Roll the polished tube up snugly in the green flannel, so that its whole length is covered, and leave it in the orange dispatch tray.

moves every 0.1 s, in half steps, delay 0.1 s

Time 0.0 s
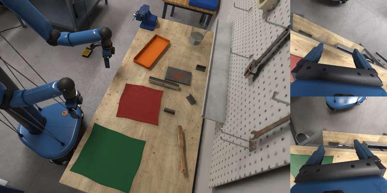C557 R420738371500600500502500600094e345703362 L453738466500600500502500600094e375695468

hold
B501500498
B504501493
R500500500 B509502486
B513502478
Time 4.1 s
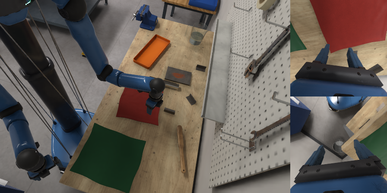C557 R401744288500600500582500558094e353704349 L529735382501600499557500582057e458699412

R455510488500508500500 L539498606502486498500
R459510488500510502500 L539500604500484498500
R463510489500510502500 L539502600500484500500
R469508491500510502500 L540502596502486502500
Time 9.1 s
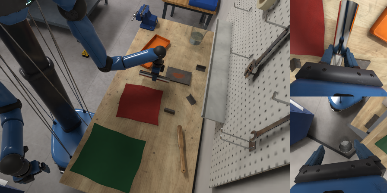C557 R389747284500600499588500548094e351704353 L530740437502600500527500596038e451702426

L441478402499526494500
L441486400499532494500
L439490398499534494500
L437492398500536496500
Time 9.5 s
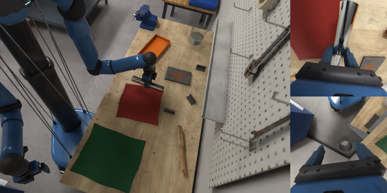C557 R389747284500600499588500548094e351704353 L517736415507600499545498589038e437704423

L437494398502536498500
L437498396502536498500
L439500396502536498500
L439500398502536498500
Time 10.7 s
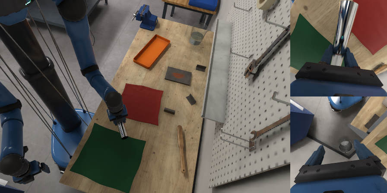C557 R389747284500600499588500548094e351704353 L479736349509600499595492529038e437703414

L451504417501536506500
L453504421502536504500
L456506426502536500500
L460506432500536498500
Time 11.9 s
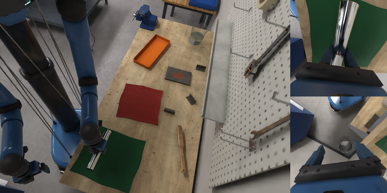C557 R389747284500600500588500548094e351704353 L460740315507600498595493469038e438699393

L494518501502500504500
L490540503503500506500
L490546505503498508500
L494542503501498508500
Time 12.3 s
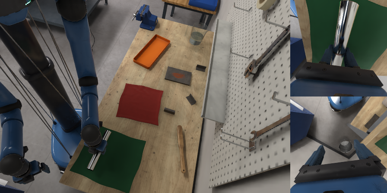C557 R389747284500600500588500548094e351704353 L458746316503600499595497469038e438699393

L496532502
L498524502500500502515
hold
L500500500
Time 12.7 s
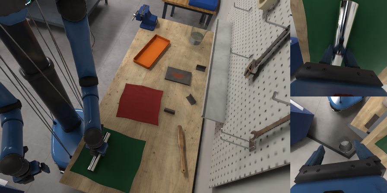C557 R389747284500600500588500548094e351704353 L458753316500600500595500470038e439699394

hold
hold
L500500502
hold
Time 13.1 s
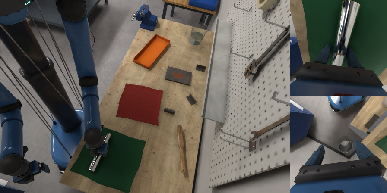C557 R389747284500600500588500548094e351704353 L458753316500600500595500470053e439699394

hold
hold
L500472500
L498444500500500500494
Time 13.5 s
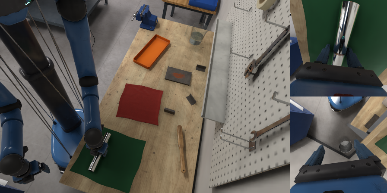C557 R389747284500600500588500548094e351704353 L458753316500600500595500470053e439699394

L484440505
L465452513502500500481
L442474521
L428496524500500500500
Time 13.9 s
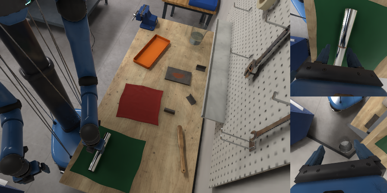C557 R389747284500600500588500548094e351704353 L452741318500600500595500470042e436699395

L434514522
L446524517
L465530513
L481528506
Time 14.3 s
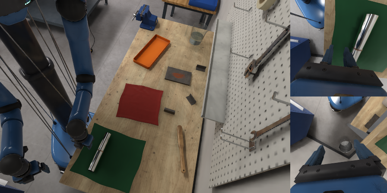C557 R388747284500600500588500548094e351704353 L438744322500600500595500470034e433701400

L492516503
hold
L500500500
hold
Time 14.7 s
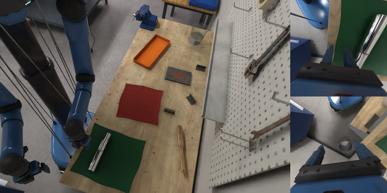C557 R389747284500600500588500548094e351704353 L437748322500600500595500470034e432701401

L500502502
L503516508
L505532512500502500500
L505534510
L503528506500502500500
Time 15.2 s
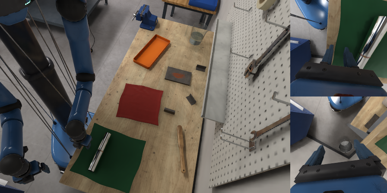C557 R389747284500600500588500548094e351704353 L438752324500600500595500469034e432702404

L500518500
L498510500
hold
L500506500
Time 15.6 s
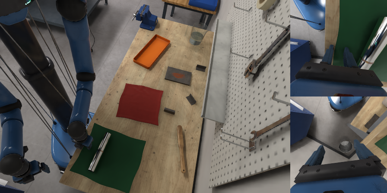C557 R389747284500600499588500548094e351704353 L438755325500600500595500469034e432702404

L500506500500500500466
hold
hold
L498506502502500502500
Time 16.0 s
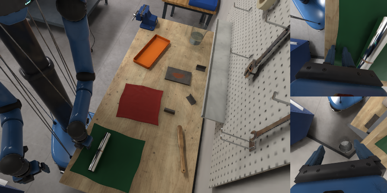C557 R389747284500600499588500548094e351704353 L438755324501600499595499469010e432702404

L498506502
hold
hold
hold
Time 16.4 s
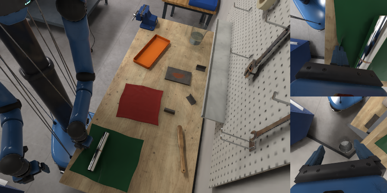C557 R389747284500600499588500548094e351704353 L438755324500600500595500469002e432702404

L510472499
L525440494
L542432484
L556444479
